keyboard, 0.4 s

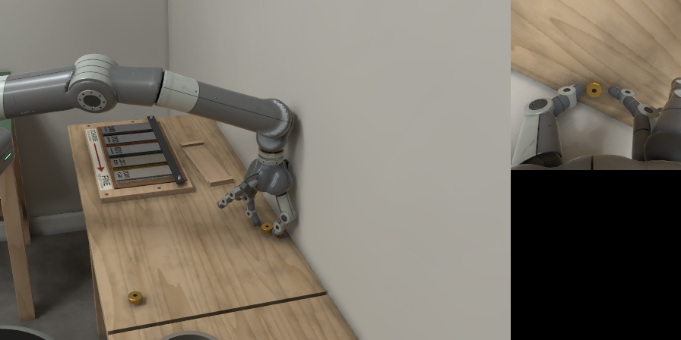R 64 886 1378, 0 100 0, -74 0 67, 45, tips 0 -35 176, 30 125 157, 0 33 178, -30 123 158. Base. Camera 911, 2 47 88, 100 -4 0

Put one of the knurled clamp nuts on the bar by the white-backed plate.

> f1 x9 thumb 0 5 0 middle 0 -5 0
